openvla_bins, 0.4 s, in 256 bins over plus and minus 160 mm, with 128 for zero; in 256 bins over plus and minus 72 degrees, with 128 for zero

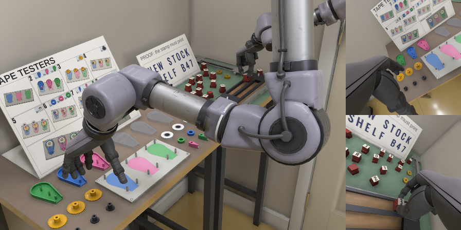R 281 -160 1510, 11 89 44, -52 -32 79, 3, tips 14 34 124, 22 60 125, 5 44 63, -12 43 56, -28 40 51. L -151 125 855, 19 88 43, 80 11 -60, 96, tips 15 12 123, 26 -105 124, 5 -106 125, -16 -106 122, -40 -102 103. Base. Camera 708, -2 -86 -51

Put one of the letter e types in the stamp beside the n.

131 134 130 135 123 136 0 128 128 128 128 128 128 128 128 128 128 128 128 128 128 128 128 128 128 128 128 128 255 128 128 128 128 128 128 128 128 128 128 128 128 128 128 128 128 128 128
